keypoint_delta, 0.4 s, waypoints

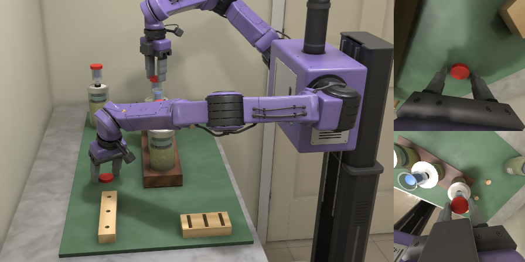R -126 480 1523, 0 100 0, -73 0 68, 41. L -263 706 1282, -18 95 25, -80 1 -60, 58. Base. Camera 735, 0 40 92, 100 -1 0

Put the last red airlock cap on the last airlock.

R500500500496501504504501496 L500500500518499514482500487 B500500500
